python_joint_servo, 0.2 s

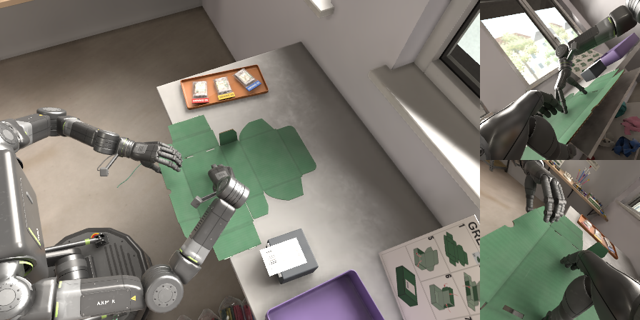R joints 79 15 -49 61 84 -81 -54, 620 -39 775, 2 4 -100, 4 100 4, 96, tips 15 -14 122, 21 106 124, 4 106 125, -13 107 122, -28 104 102. L joints 31 45 -37 131 14 -36 34, 496 80 798, 54 -39 -74, -60 44 -67, 66, tips 16 -4 124, 21 -84 125, 4 -85 125, -12 -86 122, -28 -87 109. Torso joints 147. Base. Camera 480 -507 1817, 21 45 -87, 92 -40 1
right.servo_j([1.378, 0.266, -0.862, 1.063, 1.462, -1.422, -0.942])
right.gripper.move(0.096)
right.move_thumb(0.015, -0.014, 0.122)
right.move_index(0.021, 0.106, 0.124)
right.move_middle(0.004, 0.106, 0.125)
right.move_ring(-0.013, 0.107, 0.122)
right.move_little(-0.028, 0.104, 0.102)
left.servo_j([0.537, 0.781, -0.652, 2.279, 0.247, -0.626, 0.593])
left.gripper.move(0.066)
left.move_thumb(0.016, -0.004, 0.124)
left.move_index(0.021, -0.084, 0.125)
left.move_middle(0.004, -0.085, 0.125)
left.move_ring(-0.012, -0.086, 0.122)
left.move_little(-0.028, -0.087, 0.109)
torso.move(0.147)
base.move(0.000, 0.000, 0.000)

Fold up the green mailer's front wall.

right.servo_j([1.369, 0.257, -0.883, 1.044, 1.443, -1.421, -0.943])
right.move_thumb(0.016, -0.009, 0.124)
right.move_middle(0.003, 0.108, 0.126)
left.servo_j([0.680, 0.748, -0.670, 2.307, 0.324, -0.844, 0.609])
left.gripper.move(0.050)
left.move_thumb(0.015, -0.011, 0.124)
left.move_index(0.021, -0.085, 0.125)
left.move_ring(-0.012, -0.085, 0.122)
torso.move(0.146)
